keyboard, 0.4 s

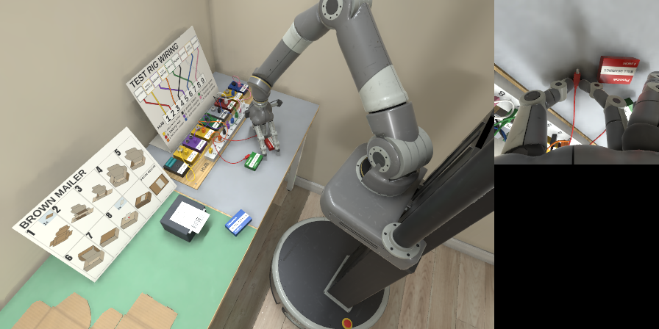R 53 954 848, 0 100 0, 40 0 -92, 8, tips 0 -18 176, 30 123 159, 0 14 178, -30 122 159. Base. Camera 1777, 0 82 58, 100 0 0

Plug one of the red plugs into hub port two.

> r10 x8 index 0 -7 5 ring 0 -9 7
